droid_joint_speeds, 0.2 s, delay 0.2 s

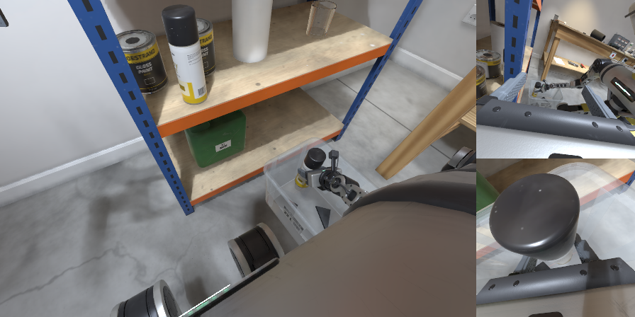R joints -15 25 9 63 -115 9 -36, 357 -494 191, 72 -21 -67, -29 -96 -1, 65. L joints 52 29 -15 95 -59 89 -35, 427 91 787, -19 -97 -15, -97 17 14, 110. Torso joints 16. Camera 104 -36 879, 51 -28 -81, -49 -87 0

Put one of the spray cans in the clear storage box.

[0.52, -0.06, -0.63, -0.93, 0.03, -0.57, 0.48, 0.50, 0.00, 0.00, 0.00, 0.00, 0.00, 0.00, 0.00, 0.00, 0.000]
